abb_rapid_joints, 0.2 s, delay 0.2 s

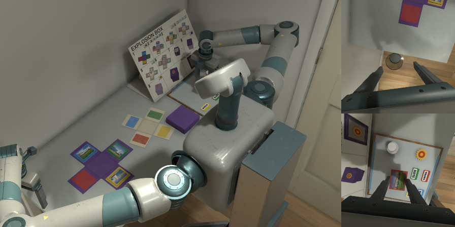R joints 88 79 -100 114 -96 79 123, 474 -485 72, 0 0 -100, -100 -6 0, 57. L joints 103 68 -112 103 -87 80 -36, 554 465 121, 0 0 -100, -94 -35 0, 110. Torso joints 691. Base. Camera -356 746 1431, 44 -52 -73, -77 -64 0
T_ROB_R: MoveAbsJ [88.0,78.8,-99.9,114.4,-95.6,79.1,123.1], vmax, fine, tool0;
T_ROB_R: g_MoveTo 56.7;
T_ROB_L: MoveAbsJ [103.2,67.5,-111.5,102.7,-87.2,80.0,-35.8], vmax, fine, tool0;
T_ROB_L: g_MoveTo 110.0;
Set_torso [691.2];
Set_base [0.0,0.0,0.0];

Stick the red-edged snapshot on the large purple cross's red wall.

T_ROB_R: MoveAbsJ [88.7,66.3,-99.5,122.0,-96.0,81.1,127.8], vmax, fine, tool0;
T_ROB_R: g_MoveTo 46.7;
T_ROB_L: MoveAbsJ [103.1,67.5,-111.6,102.7,-87.2,79.9,-35.8], vmax, fine, tool0;
Set_torso [692.1];
Set_base [0.1,0.1,0.0];
